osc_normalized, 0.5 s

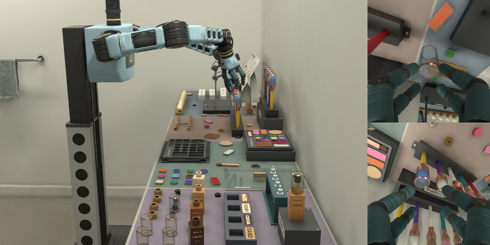R 583 33 1060, 30 20 -93, -53 85 1, 39, tips 19 -27 131, 19 27 132, -19 26 131, -19 -26 131. L 596 358 954, 33 10 -94, -32 95 -2, 28, tips 18 22 131, 19 -22 131, -19 -20 131, -19 21 131. Base. Camera 487 -1909 1424, -7 96 -27, 100 7 -2

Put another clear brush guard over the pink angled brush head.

[-0.160, -0.712, -0.045, 0.029, 0.020, -0.141, 0.31, 0.000, 0.000, 0.000, 0.000, 0.000, 0.000, 0.000, 0.000, 0.000, 0.000, 0.000, 0.000, -0.184, -0.483, 0.501, -0.001, 0.018, -0.041, 0.78, 0.000, -0.013, -0.003, 0.000, 0.014, -0.006, 0.000, 0.020, -0.003, 0.000, -0.025, -0.008, 0.000, 0.000, 0.000]
